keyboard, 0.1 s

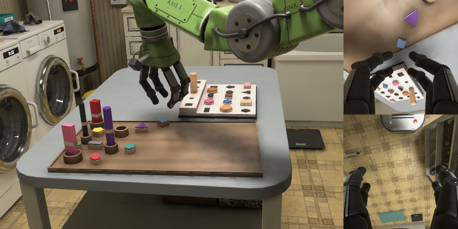R 554 274 768, 0 100 0, -94 0 34, 126, tips 18 -74 147, 18 74 147, -18 74 147, -18 -74 147. L -29 326 940, 12 98 16, -78 -1 63, 29, tips 19 22 147, 18 -23 147, -18 -23 147, -18 23 147. Base. Camera 401, -2 37 93, 100 5 0

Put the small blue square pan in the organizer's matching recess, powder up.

L> a3 r1 s1 i3 q9 l1
